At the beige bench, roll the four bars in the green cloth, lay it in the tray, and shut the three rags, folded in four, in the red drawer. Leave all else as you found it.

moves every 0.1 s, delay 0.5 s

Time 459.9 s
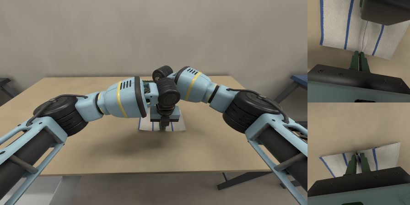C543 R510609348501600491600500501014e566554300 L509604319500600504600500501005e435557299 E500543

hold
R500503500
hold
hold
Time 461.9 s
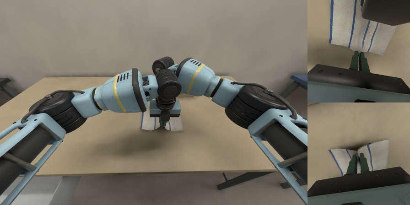C543 R510598348500600491600500501011e566548301 L509596320500600504600500501005e435553300 E500543

hold
hold
hold
R500494500501501500500 L500494500
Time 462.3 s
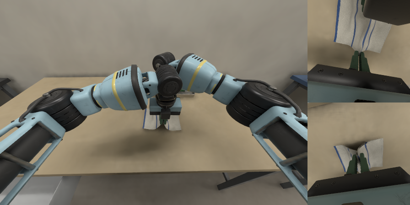C543 R510595348500600491600500501011e566547301 L509593320500600504600500501005e435552300 E500543

R499487500 L500486500500501500500e500487501
R499477500500502500500 L501477500500502500500e499475501
R499471501500502500500 L500471500e501470501
R500466501500502500500 L500465500500501501500e503470500
R500464500e497477499 L500464500e501467497
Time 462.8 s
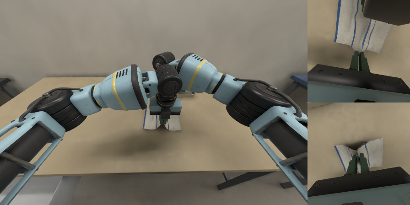C543 R510594347500600491600500501011e566546301 L509593320500600504600500501005e435552300 E500543

R501470501500504500500e498476498 L498470501500504500500e500474498
R503480502500507500500e500483498 L495480503500507500500e495485498
R504491503500510500500 L494490505500510500500e494496499
R505495504500512500500 L493495506500513500500e495500500
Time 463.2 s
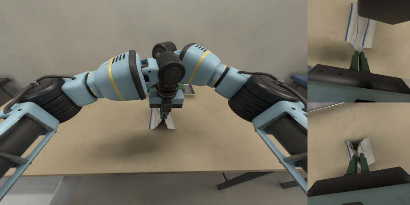C543 R510582348500600492600500498011e565540301 L509580320500600504600500499005e436540300 E500543

R506498503500514500500 L492499505500514500500e492501500
R505498503500514500500 L492498506500514500500
R505498502500514500500 L492498506500514500500
R505498502500514500500 L492498506500513500500
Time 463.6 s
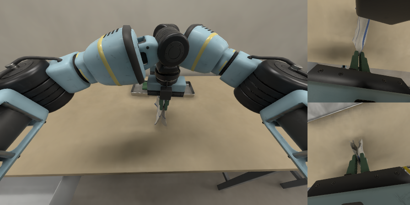C543 R511572349499600492599500488011e565533300 L508571321501600505599500489005e435532300 E500543

R505498502500513500500 L492498507500513500500
R504499502500513500500 L493499508500514500500
R504499501500514500500 L493499508500514500500
R504499501500514500500 L493499508500513501500
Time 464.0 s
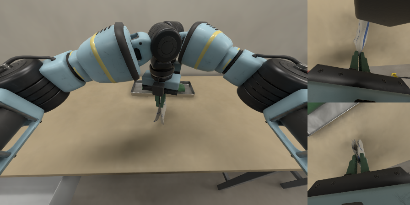C543 R513571350497600492594500467011e567532300 L504570323502600504595500467005e431532300 E500543

R504499500500514500500 L493500508500513501500
R504500500499513500500 L493500508500514500500
R504500500499513500500 L493500509500514500500
R504500500500514500500 L494500509500514500500
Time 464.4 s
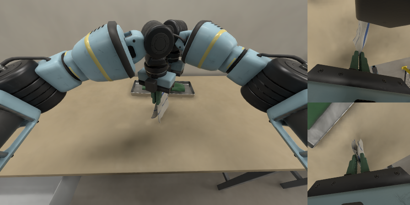C543 R515571351496600493586500448011e569532300 L501569327503600504586500448005e429533299 E500543

R503500499500514500500 L495500509500513500500
R503500499500513500500 L495500509500513500500
R502500498500513500500 L495500509500514500500
R502500498500514501500 L495500510500514500500e498497499
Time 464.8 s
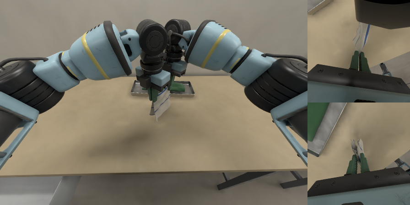C543 R517570351495600494573500432011e571532300 L497569330503600503573500432005e427534299 E500543

R502500499500514501500 L495500510500513500500
R502500499500514500500 L495499510500513500500
R502501498500513500500 L495500510500514500500
R501500498500513500500 L496500511500514500500
